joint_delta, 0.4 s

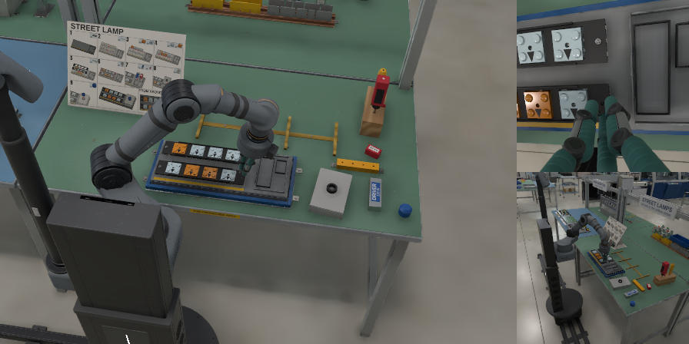R joints -41 108 38 82 -9 79 46, 386 -236 95, 15 18 -97, 62 -78 -5, 11. Torso joints 686. Base. Camera -779 -404 1453, 65 7 -76, 15 -99 3

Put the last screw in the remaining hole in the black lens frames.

R618486551477554649018497 B500500500
